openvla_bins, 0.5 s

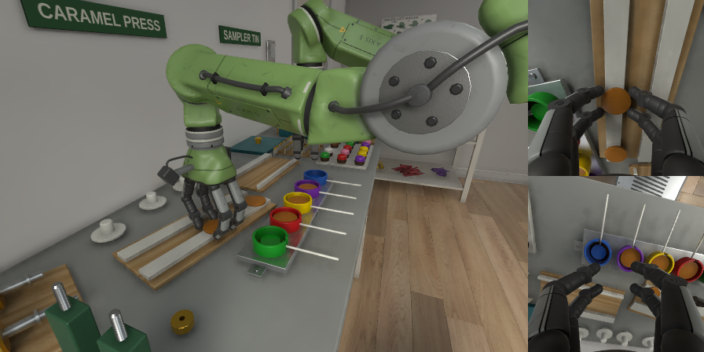R 99 -61 630, 3 92 39, -20 39 -90, 42, tips 18 -29 146, 18 29 147, -18 29 146, -18 -29 147. L -90 87 505, 3 92 38, -79 -21 58, 34, tips 18 25 146, 18 -25 147, -18 -26 146, -18 25 146. Base. Camera 298, -3 -92 -39

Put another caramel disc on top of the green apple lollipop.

86 149 108 125 65 101 86 128 128 128 128 128 128 128 128 128 128 128 128 128 122 126 128 128 128 30 128 126 127 128 133 127 128 132 127 128 124 127 128 128 128
